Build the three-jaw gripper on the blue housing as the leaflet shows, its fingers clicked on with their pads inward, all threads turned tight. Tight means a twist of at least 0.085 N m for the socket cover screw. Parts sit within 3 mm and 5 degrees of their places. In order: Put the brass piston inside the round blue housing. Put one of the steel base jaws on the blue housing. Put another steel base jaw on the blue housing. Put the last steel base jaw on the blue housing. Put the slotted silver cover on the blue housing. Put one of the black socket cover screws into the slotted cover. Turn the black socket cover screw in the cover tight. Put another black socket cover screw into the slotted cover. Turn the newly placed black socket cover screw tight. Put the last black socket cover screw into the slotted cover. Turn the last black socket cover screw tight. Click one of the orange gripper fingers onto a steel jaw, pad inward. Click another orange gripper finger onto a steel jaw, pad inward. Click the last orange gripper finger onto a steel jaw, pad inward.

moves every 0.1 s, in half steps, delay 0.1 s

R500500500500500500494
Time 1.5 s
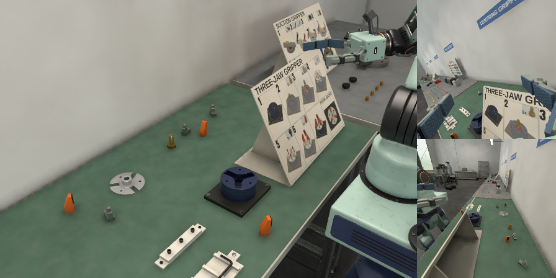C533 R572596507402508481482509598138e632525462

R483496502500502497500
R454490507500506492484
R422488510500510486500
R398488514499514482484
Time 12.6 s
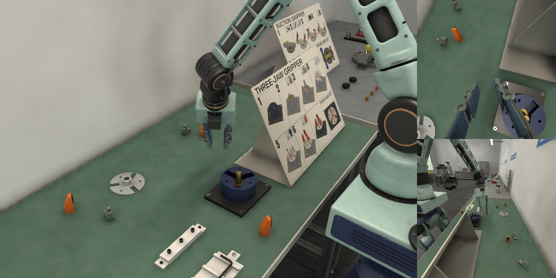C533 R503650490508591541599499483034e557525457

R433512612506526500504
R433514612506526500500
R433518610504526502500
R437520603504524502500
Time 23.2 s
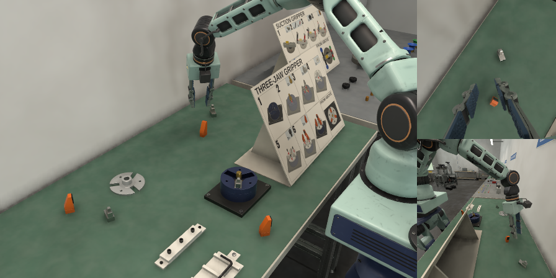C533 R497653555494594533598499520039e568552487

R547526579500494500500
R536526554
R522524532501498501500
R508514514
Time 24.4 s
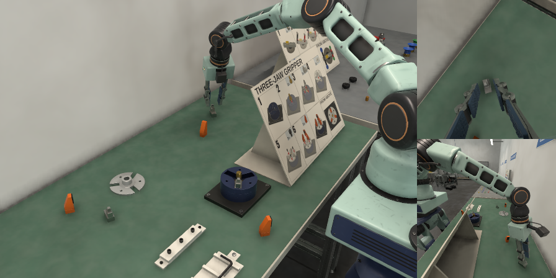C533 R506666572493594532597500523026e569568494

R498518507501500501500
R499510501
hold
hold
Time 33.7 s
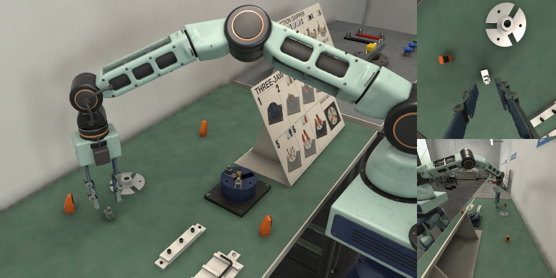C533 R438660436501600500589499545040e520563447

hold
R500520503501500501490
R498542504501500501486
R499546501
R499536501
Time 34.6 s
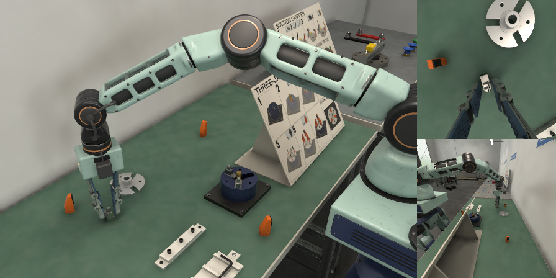C533 R438670437500600501589500545026e519568448

R500500500500500500474
hold
hold
hold
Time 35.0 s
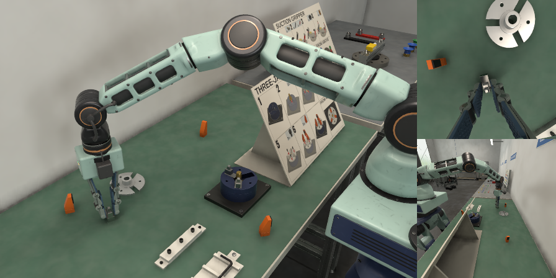C533 R437670437500600501589500545015e519568448

hold
hold
hold
hold
R500492500
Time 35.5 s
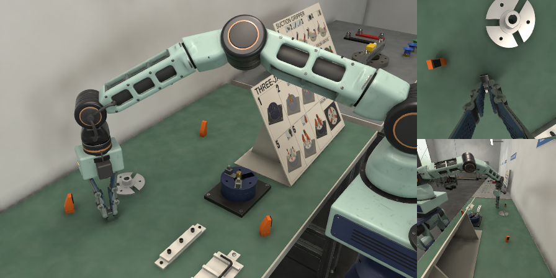C533 R437670437500600501589500545011e519568448

R503482500500498500500
R517470503499490501500
R535462508500478500500
R563456518500468500500
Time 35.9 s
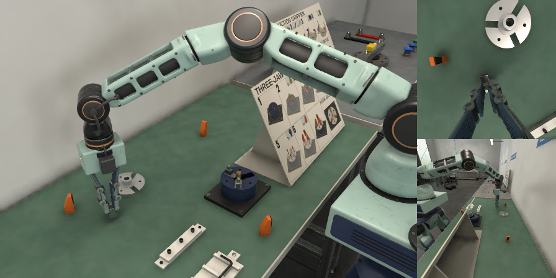C533 R441664438499600501585500553011e522561451

R587458523499460499500
R602460527499454499500
R608464528499452499500
R611468528500452497500
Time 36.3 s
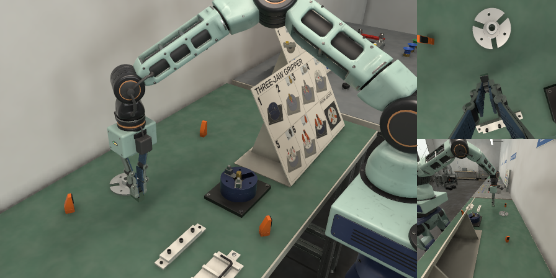C533 R459656443499600500566501575011e534549460

R611468528500452497500
R611470531499450496500
R611472531499450496500
R611472531500452497500
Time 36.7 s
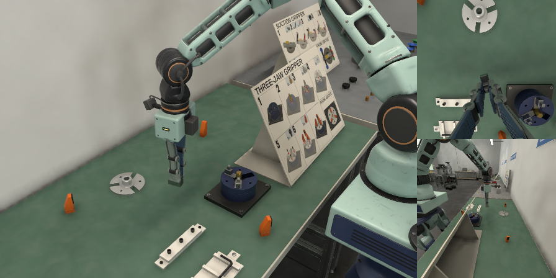C533 R484650449499600500534500594011e554536468

R609472532499452499500e604466520
R611472533499452499500e610474518
R611474536500452497500
R606478540500452497500
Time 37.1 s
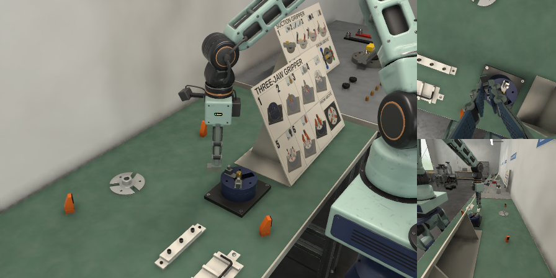C533 R509644456499600500498500600011e578527472

R599488541499452499500
R577522538499460499500
R547554527500470497500
R521556516500482497500
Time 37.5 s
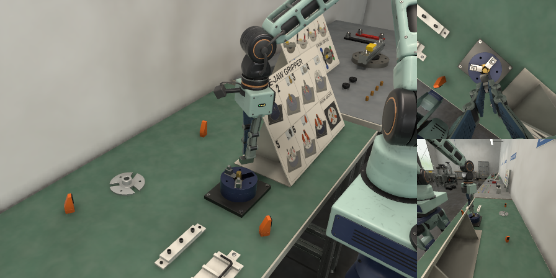C533 R528647465500600500464500593011e600527475

R507542507
R503524500
R500512500
R500504500
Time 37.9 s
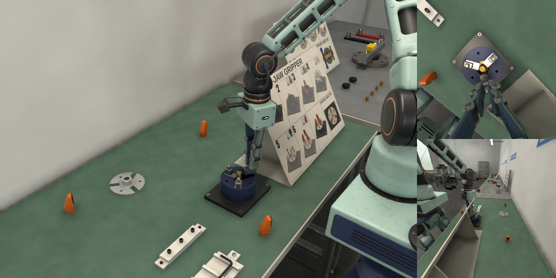C533 R529654465500600500462500592011e598530478

hold
hold
R497500500
R496504498
R494508497
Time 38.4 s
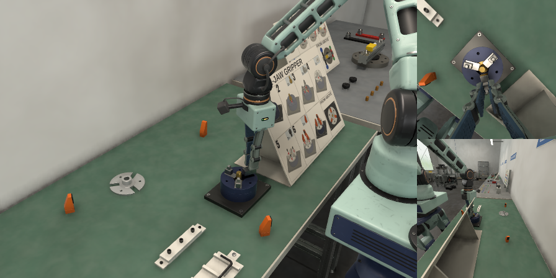C533 R529654465500600500462500592011e597530478

R493508496
R496506498
R499506499
R500504500
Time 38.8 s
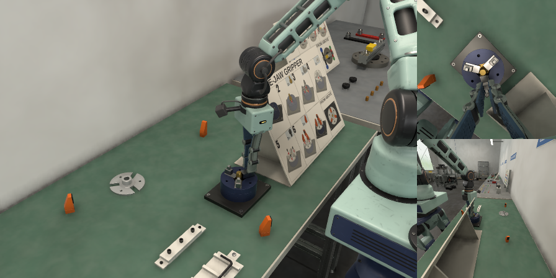C533 R528656465500600500462500592011e595531479

hold
R500502500
R501502499
R501504499
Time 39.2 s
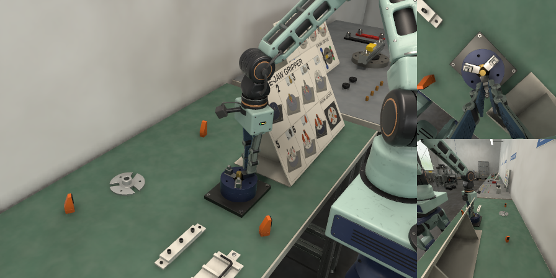C533 R528657465500600500462500592011e595531479

R500508500
R500510500
R500508500
R500508500
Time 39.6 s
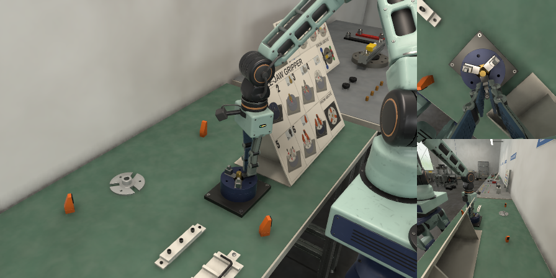C533 R528659465500600500462500592011e594532480

R500508500
R500508500e500510508
R500508500
hold
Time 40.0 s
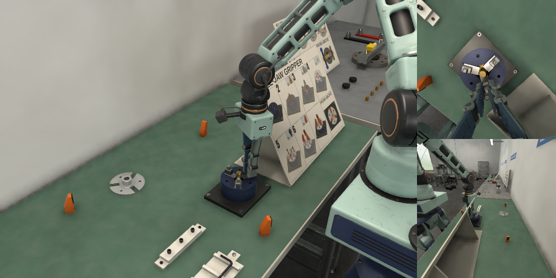C533 R528660465500600500462500592011e593533481

R499500501500500500500
hold
R500500500
hold
hold
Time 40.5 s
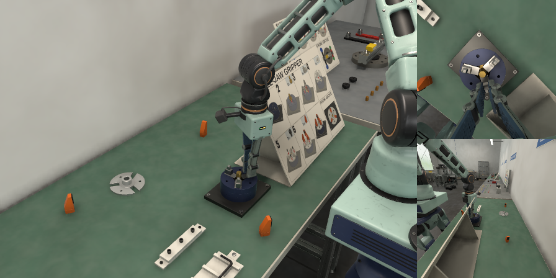C533 R528660465500600500462500592011e593533481

hold
R500500500500500500513
hold
hold
hold
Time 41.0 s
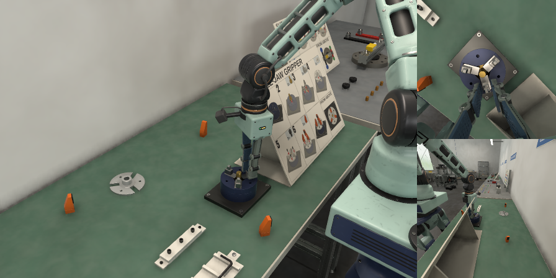C533 R528660465500600500462500592024e593533481

hold
hold
R500472500
R500442500
R501432499
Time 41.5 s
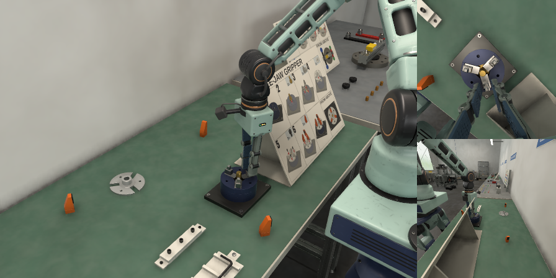C533 R528654465500600500462500592024e596530478

R496434504499500501505
R468434524496504507500
R438434547494508514509
R416446565492510518500
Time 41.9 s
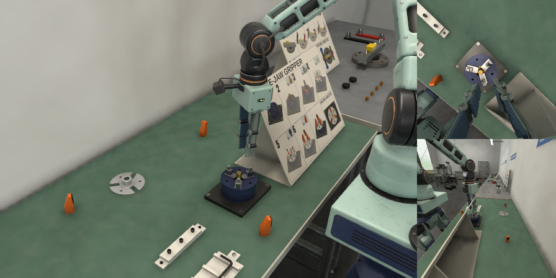C533 R523640468496600499464500593031e602527475

R403458572491510520505
R400468575494510520500
R398472576495510521506
R396474579495510521500
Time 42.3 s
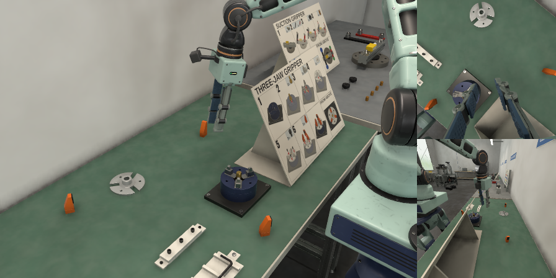C533 R503631484482598494471501596041e599534481

R397480577495510521506
R397484577496510523500
R398486576498510521504
R403492572499510520500
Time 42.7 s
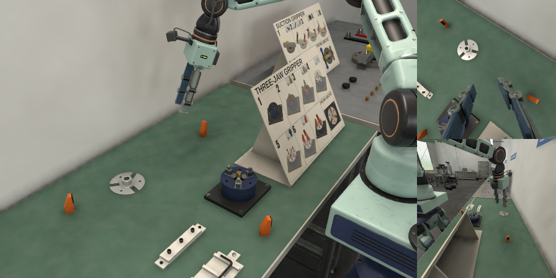C533 R477627503465593491478502598055e586548490

R409500563499510520500
R433508546
R458512528
R480508513503502503500
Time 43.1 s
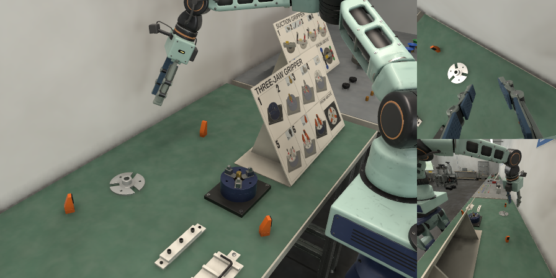C533 R463628512458590491482502598055e577556492

R494504505
R501500501
hold
hold
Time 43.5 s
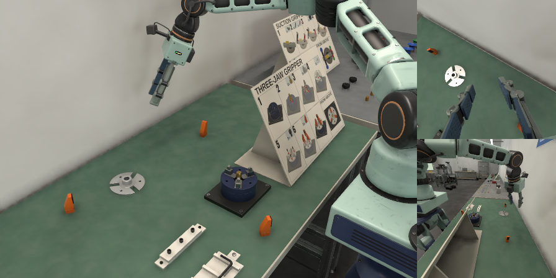C533 R462629513457590492483500599055e575557492

B499504501
B496510502
B493517503
B490522504
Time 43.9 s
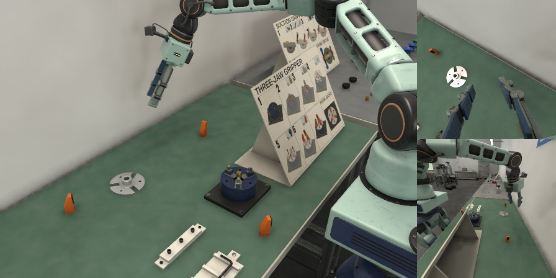C533 R460629510457590492482501598055e574557490

B488527505
B487531506
B487533506
B487533506
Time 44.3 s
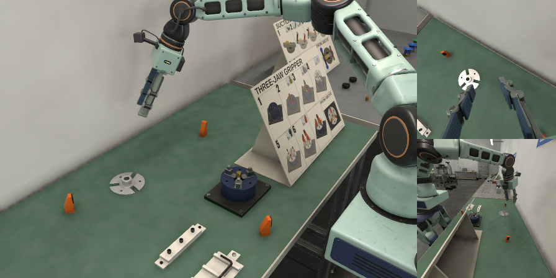C533 R454629492457590491481500598055e568557474

B487531506
B488529505
B490525504
B492519504
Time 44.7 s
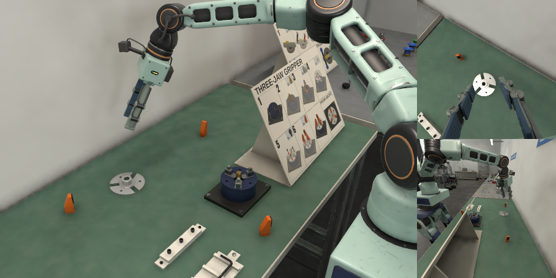C533 R448628477457590491479500598055e562557460

B495512503
B498506501
hold
hold
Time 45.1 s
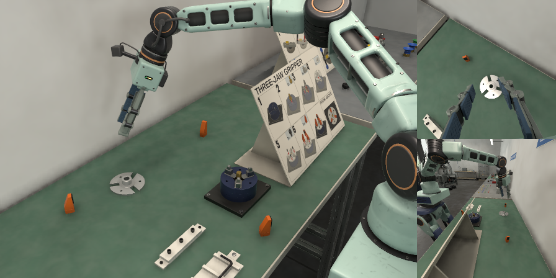C533 R447629472457590491479500598055e561557456

hold
hold
hold
R500504500
R500516500e500516500
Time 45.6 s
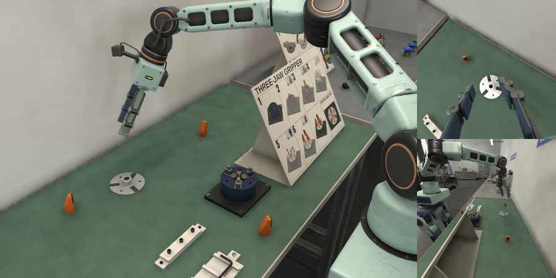C533 R447629473457590490479500598055e561557456

R500530500e500532500
R500542500e500542500
R500548500e500544500
R500552500e500546500
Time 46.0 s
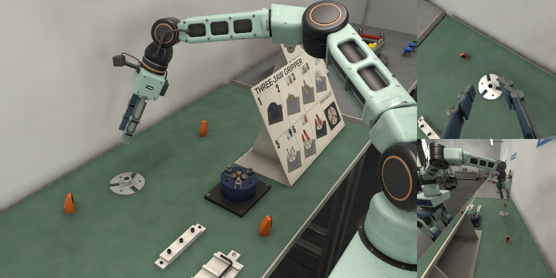C533 R447636473457590490479500598055e561563456

R500550500e500546500
R500546500e500546500
R500544500e500544500
R500542500e500544500
